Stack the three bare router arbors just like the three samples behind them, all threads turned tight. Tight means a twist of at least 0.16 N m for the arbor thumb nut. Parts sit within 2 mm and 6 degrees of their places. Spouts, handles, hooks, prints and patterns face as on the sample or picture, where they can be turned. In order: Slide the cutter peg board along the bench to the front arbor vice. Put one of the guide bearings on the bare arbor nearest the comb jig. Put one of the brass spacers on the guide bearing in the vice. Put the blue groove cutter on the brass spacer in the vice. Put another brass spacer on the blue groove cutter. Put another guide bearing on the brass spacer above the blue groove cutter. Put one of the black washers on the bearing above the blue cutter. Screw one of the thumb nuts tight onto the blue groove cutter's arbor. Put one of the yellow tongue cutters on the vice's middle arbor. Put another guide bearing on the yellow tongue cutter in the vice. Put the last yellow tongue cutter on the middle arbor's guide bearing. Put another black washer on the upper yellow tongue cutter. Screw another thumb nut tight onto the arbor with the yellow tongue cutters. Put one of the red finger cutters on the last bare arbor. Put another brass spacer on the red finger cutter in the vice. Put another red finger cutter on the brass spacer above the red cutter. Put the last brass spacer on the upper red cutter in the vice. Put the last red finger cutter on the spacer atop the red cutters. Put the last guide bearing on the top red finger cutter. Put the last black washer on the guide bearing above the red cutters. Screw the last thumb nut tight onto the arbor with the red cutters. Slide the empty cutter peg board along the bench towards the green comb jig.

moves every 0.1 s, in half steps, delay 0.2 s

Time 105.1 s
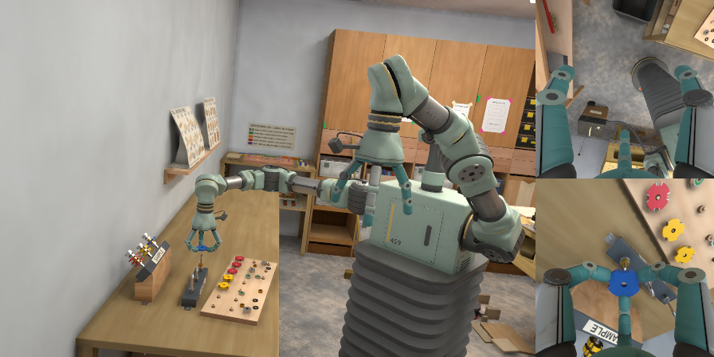C512 R460644603500600500524500403038t500472632i523512631m477513631e518580644 L558545445500600500431500572142t500582647i571459647m429459647e614520473

R504512498
R504512498
R503512500
R503512500
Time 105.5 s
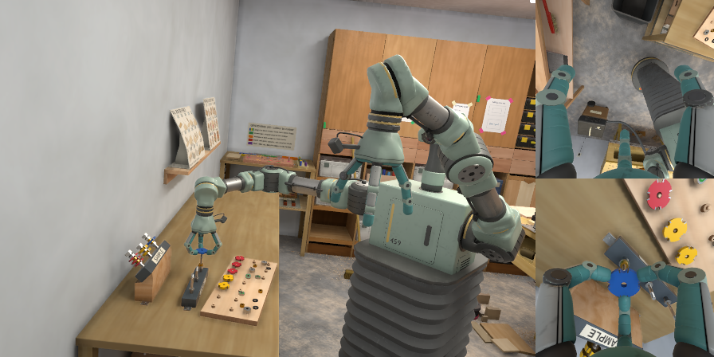C512 R460646603500600500524500403038t500472632i523512631m477513631e518580644 L558545445500600500431500572142t500582647i571459647m429459647e614520473

R503512500m517490491
R503512500
R503510500
R503512500
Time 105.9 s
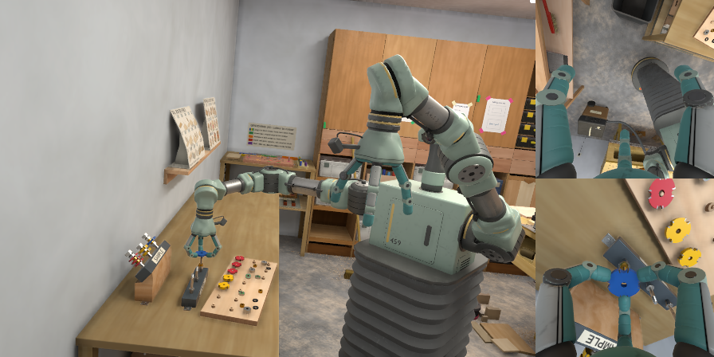C512 R460649603500600500524500403038t500472632i523512631m477513631e518581643 L558545445500600500431500572142t500582647i571459647m429459647e614520473

R503512500
R503512500
R503512500
R503512500
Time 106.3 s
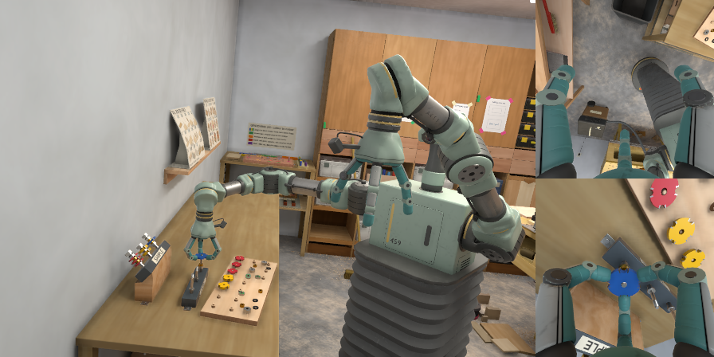C512 R460651603500600500524500403038t500472632i523512631m477513632e518582643 L558545445500600500431500572142t500582647i571459647m429459647e614520473

R503512500
R503514500
R503518500
R503518500i483491490m517489489e495500490
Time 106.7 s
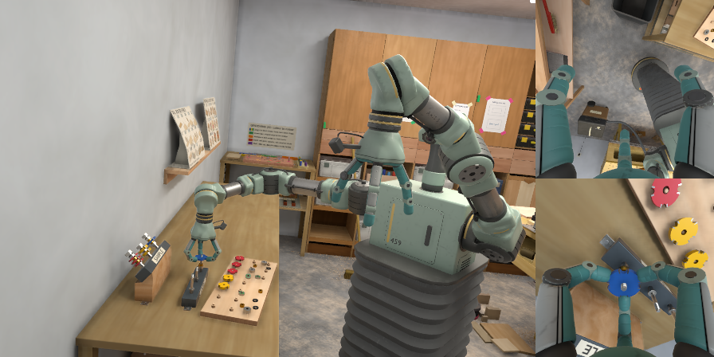C512 R460653603500600500524500403038t500472632i523512631m477513632e518582643 L559545445500600500431500572142t500582647i571459647m429459647e614520473

R503512500
R503510500
R503508500
R503506500
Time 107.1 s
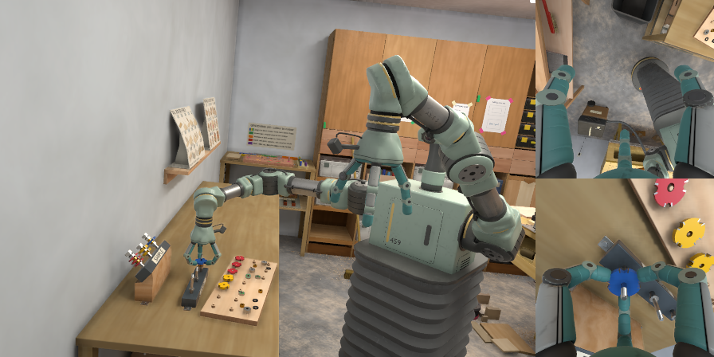C512 R460656603500600500524500403038t500472632i523512631m477512632e518582642 L558545445500600500431500572142t500582647i571459647m429459647e615519472

hold
hold
hold
Rt500509496i488493494m511493494
Rt500502499i497498499m503498499
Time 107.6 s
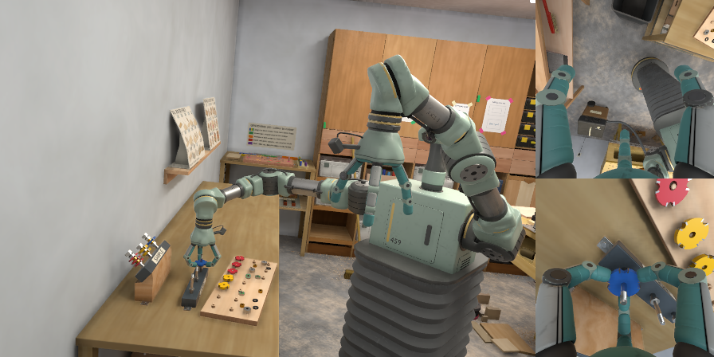C512 R460657603500600500524500403038t500472632i523512631m477512632e517582642 L558545445500600500431500572142t500582647i571459647m429459647e615519472

Rt500499500i501500500m499500500
Rt500498500i502501500m498501500
Rt500497501i502502500m498501500
Rt500496503i503502502m495503502
Rt500496503i504503503m495503503
